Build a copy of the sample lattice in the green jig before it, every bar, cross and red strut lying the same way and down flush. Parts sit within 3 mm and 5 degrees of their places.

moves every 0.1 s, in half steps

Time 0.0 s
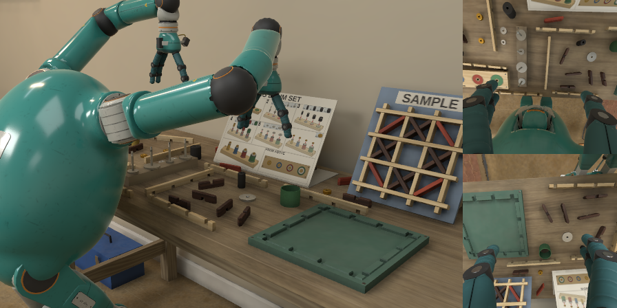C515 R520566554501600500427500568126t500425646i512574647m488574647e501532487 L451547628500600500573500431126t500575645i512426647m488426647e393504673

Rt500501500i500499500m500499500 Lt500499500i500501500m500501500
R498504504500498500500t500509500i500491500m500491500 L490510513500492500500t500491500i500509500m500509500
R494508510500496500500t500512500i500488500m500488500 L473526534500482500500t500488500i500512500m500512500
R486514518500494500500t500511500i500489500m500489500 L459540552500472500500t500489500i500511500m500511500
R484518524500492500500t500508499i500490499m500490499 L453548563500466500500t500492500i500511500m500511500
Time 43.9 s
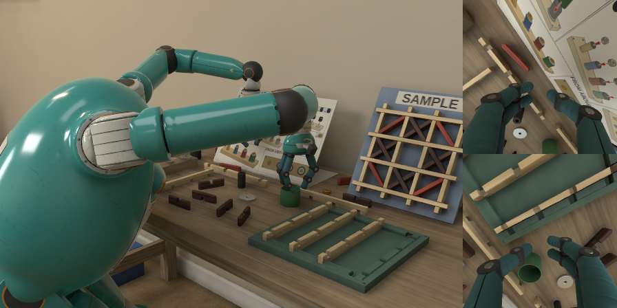C515 R543606562500600499408500460023t500480645i512520647m488519647e526543489 L516601650501600500598499519021t500519645i512482647m488482647e444535669

hold
hold
R500500500
hold
B499504506
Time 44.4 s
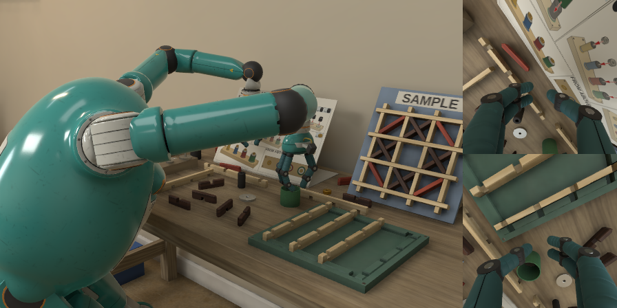C515 R543606562500600500409500460023t500480645i512520647m488519647e526543490 L516601650501600500598499520021t500519645i512482647m488482647e444535669

B498510515
B497516526
R498500504500498500500 B496522535
R499500502 B495527543
B494530548
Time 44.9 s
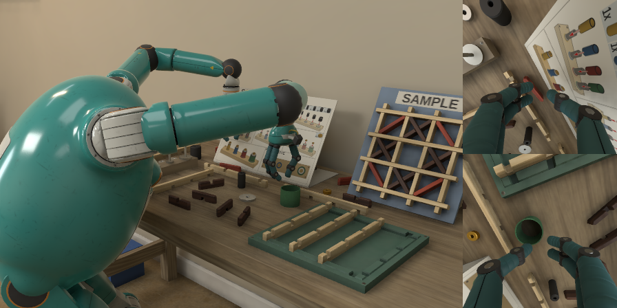C515 R534606589500600500415500448023t500480645i512520647m488519647e526543511 L496601672501600500595499532021t500519645i512482647m488482647e425535680

B493532552
B492533554
B492533554
B493531551
B494528545
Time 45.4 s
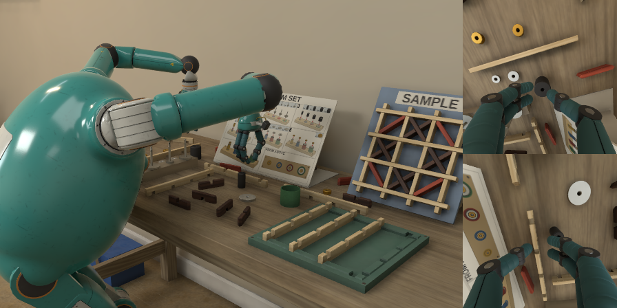C515 R511606628500600500427500432023t500480645i512520647m488519647e520543550 L457601702501600500587499550021t500519645i512482647m488482647e386535696

B495524538
B497519530
B498512521
B499506510
hold
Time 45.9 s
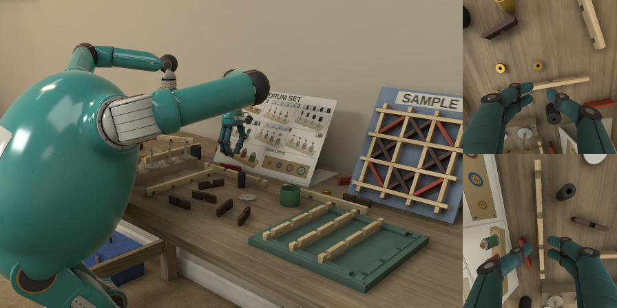C515 R500606643500600500433500426023t500480645i512520647m488519647e513543570 L440601712501600500582499557021t500519645i512482647m488482647e366535700

hold
hold
hold
R501522498
R502542496
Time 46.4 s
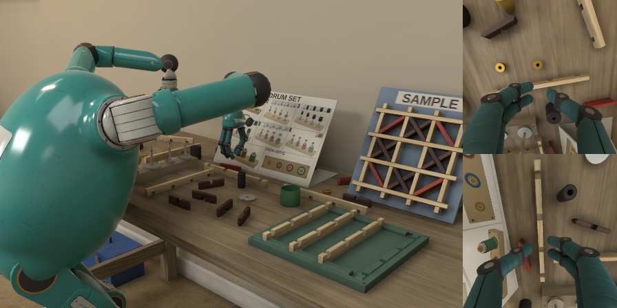C515 R501610642500600500433500426023t500480645i512520647m488519647e514544569 L441601712501600500582499557021t500519645i512482647m488482647e367535700

R502552496
R500550496t500502500i500497500m500498500
R499544497t500504499i500496499m500496499
R500538500502500501500t500502500i500497500m500496500
R500530500t500504500i500495500m500495500
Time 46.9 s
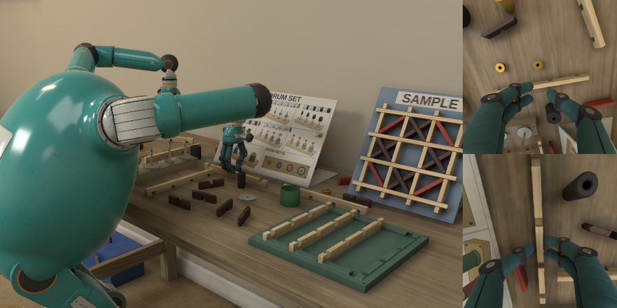C515 R501622642500600500433500426017t500482645i512516646m488516646e515552569 L441601712501600500582499557021t500519645i512482647m488482647e367535701

R500520500m500496500
Rt500504501i500495500m500495500
R500502500t500504500i500495500m500495500
R500500500t500504500i500495500m500495500
Rt500505498i500496498m500496498
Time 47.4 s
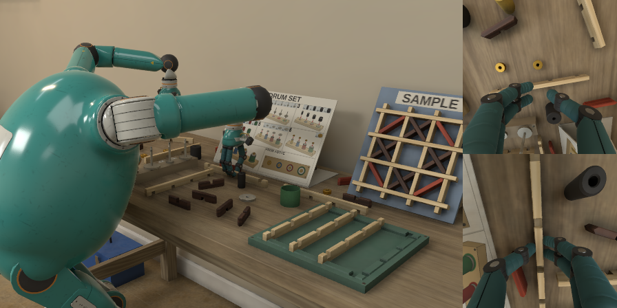C515 R501623642500600501433500426009t500486646i512512647m488512647e515553569 L441601712501600500582499557021t500519645i512482647m488482647e367535701

Rt500515493i500489495m500489495
Rt500524487i500482491m500482491
Rt500525486i500481491m500481491
Ri500480490m500480490
hold
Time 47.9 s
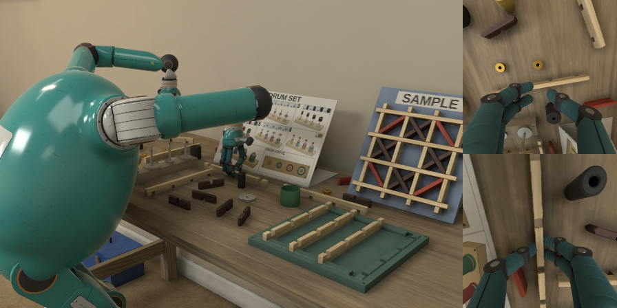C515 R501623642500600501433500426006t500488644i512511646m488511646e515553569 L441601712501600500582499557021t500519645i512482647m488482647e367535701

hold
R500472500e499476497 L487504527500492500500t500501501i500499500m500499500
R502442501 L475508557500484500500
R505424498498504499500 L464512578500476500500t500501500
R510426491498508499500 L459516589500472500500
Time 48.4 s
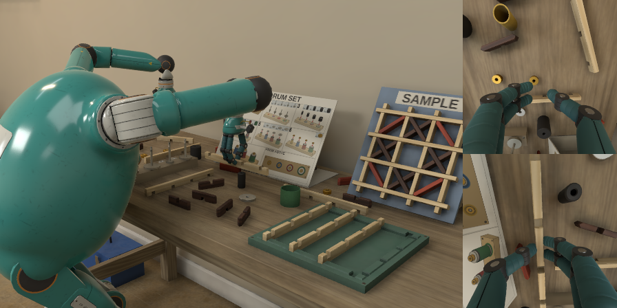C515 R502611641500600500431500427006t500488644i512511646m488511646e515547568 L434603725500600500574500568023t500520646i512481647m488481647e364535700

R518442488500520500500 L457514595500472500500
R521466485500530500500 L457514595500472500500
R527482483498534499500 L458514593502472501500
R529490482500534500500e508486480 L458514593502472501500
R531496478500534500500 L457514595502472501500
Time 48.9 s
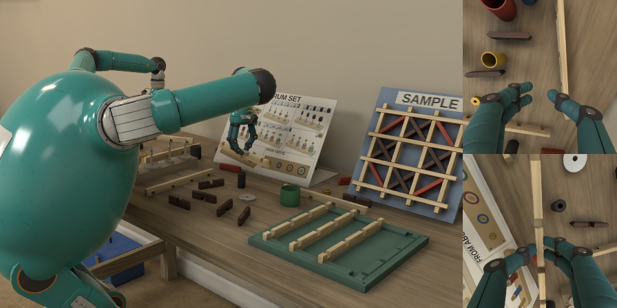C515 R508604637500600500413500450006t500488644i512511646m488511646e517541563 L422607752500600499553500585023t500521645i512481647m488481647e366539702

R528496479500532500500 L456514592502472501500e541516510
R518496488500520500500 L463512580502476501500
R506500496 L472510564502482501500
L483506536502490501500
L495500513502496501500
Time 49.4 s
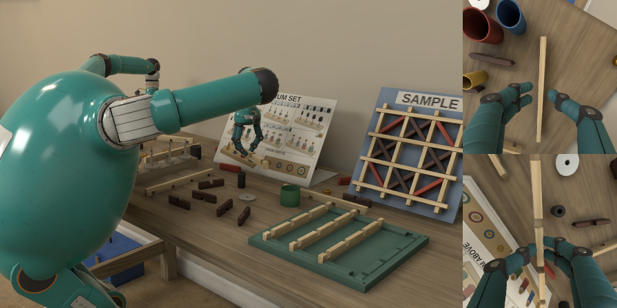C515 R512603634500600500408500461006t500488644i512511646m488511646e518541560 L415609768500600500538500593023t500521645i512481647m488481647e377544704

hold
hold
L532536489
L560568481t500498500i500502500m500502500
L558566480t500496499i500504499m500504499
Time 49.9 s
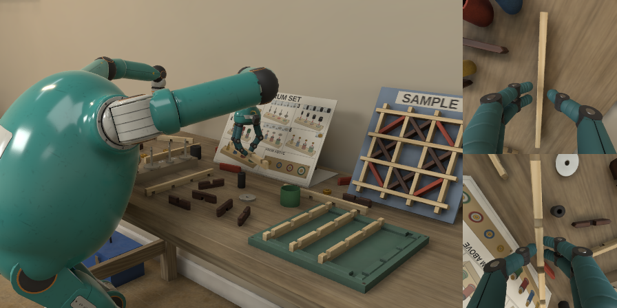C515 R512603634500600500408500461006t500488644i512511646m488511646e518541560 L423619765500600500538500593021t500520645i512482647m488481647e381547704

L536544487501498498500t500497500i500503500m500504500
L516528492t500496500i500505500m500506500
L505518498t500496500m500505500
Lt500496500i500505500m500506500
Lt500496500i500505500m500506500
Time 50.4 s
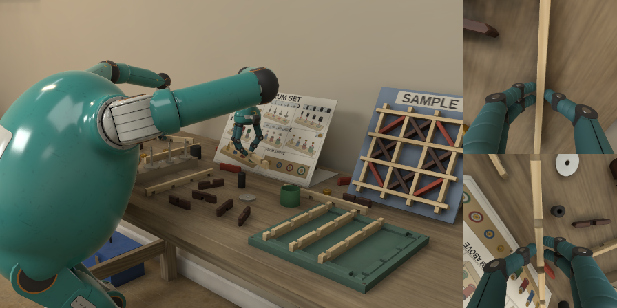C515 R511603634500600500408500461006t500488644i512511646m488511646e518541560 L426624764500600500537500593010t500515645i512487647m488488647e383550704

L500500500t500501501i500505500m500501500
Lt500495498i500504498m500505498
Lt500485493i500510495m500512494
L500502500t500476487i500516492m500518491
Lt500475486i500518491m500520490
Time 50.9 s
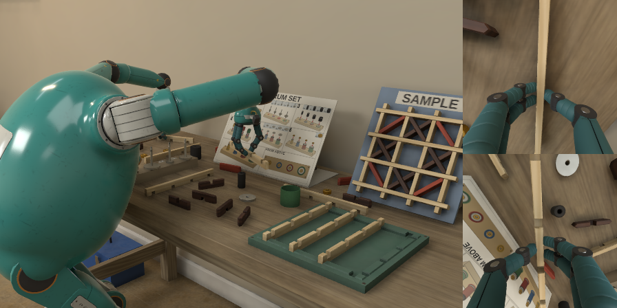C515 R512603634500600500408500461006t500488644i512511646m488511646e518541560 L426624764501600500537500593006t500513644i512489646m488490646e383550704

hold
Rt500523488 Li500519491
Lt500477488
R503500497500502500500 L500494500
R515500478500510500500 L500468500
R529500456500520500500 L502440494
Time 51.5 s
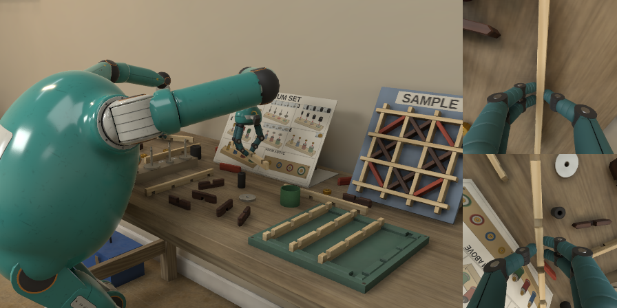C515 R513603633500600500407500464006t500488644i512511646m488511646e519541558 L426622764500600500537500593006t500512644i512489646m488490646e383549704

R540500439500526500500 L511422472
R547500426500530500500 L519424447
R551500424500534500500e518492425 L527444424
R550498425500534500500 L533468408
R544498436498528499500 L538484401e473472491
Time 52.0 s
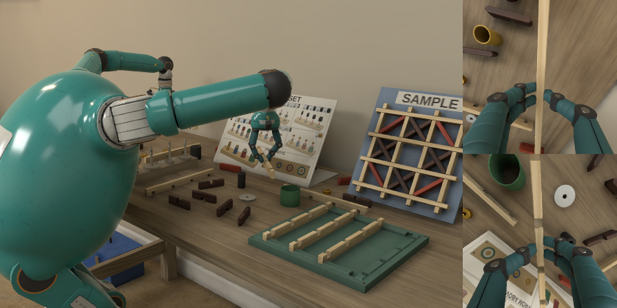C515 R526603614500600500400500492006t500488644i512511646m488511646e524540539 L432605748500600501537499593006t500512644i512489646m488490646e373539702

R534500449498522499500 L538494401e483478493
R518500471499512502500 L537498399
L535498398497498501500
L536498400
L539498399
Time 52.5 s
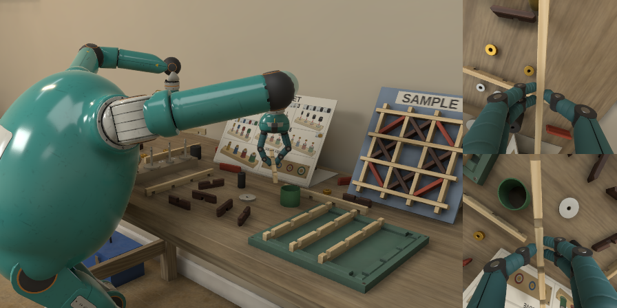C515 R531603607499600500400499502006t500488644i512511646m488511646e525539532 L443604720500600500536500593006t500512644i512489646m488490646e371535701

R500500500 L537498399
L536498400500498500500
L532498411e531486498
L526498431e529486497
L516498461498500499500e515498500
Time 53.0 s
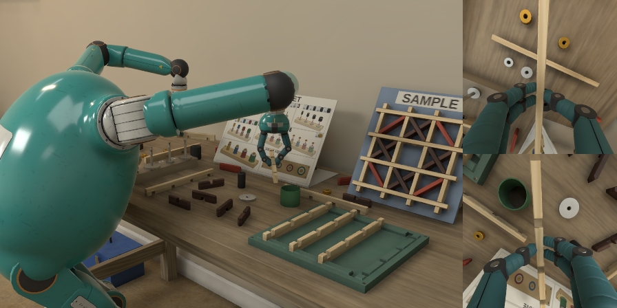C515 R531603606500600500400500502006t500488644i512511646m488511646e525539533 L452604695500600501535499594006t500512644i512489646m488490646e378533701

Le506502500
hold
hold
hold
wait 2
R503500499
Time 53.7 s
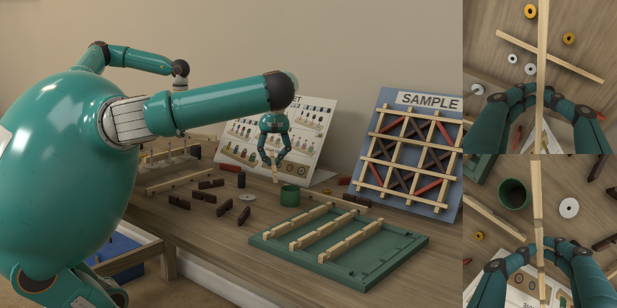C515 R531603607500600500400500502006t500488644i512511646m488511646e525539532 L452604694500600500535500594006t500512644i512489646m488490646e379533701

hold
Rt500522489i500479490m500479490
hold
hold
B501498498
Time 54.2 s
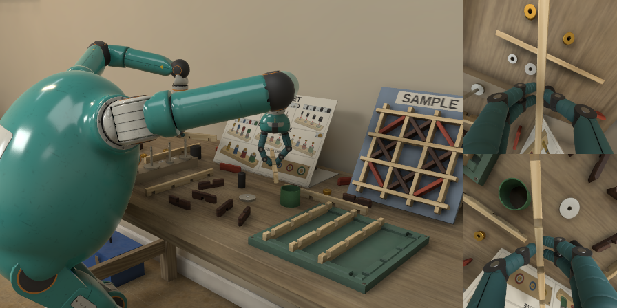C515 R531603606500600500400500502006t500488645i512511646m488510646e525539532 L452604694500600500535500594006t500512644i512489646m488490646e379533701

B503494492
L501500498 B505488484
R503502499500502500500 B507482476
B510477469
B512472463
